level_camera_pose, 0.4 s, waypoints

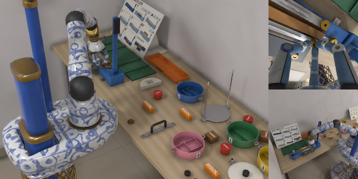R -200 1168 1916, 16 99 -4, 48 -12 -87, 9, tips 0 -14 145, 11 8 145, -6 9 144. Base. Camera 1245, 0 58 82, 100 0 0
R450792729516599496548488413009t500500500i500500500m500500500 B500500500

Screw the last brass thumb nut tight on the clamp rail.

R451793729516599495586484452028t500492501i508503501m485501503
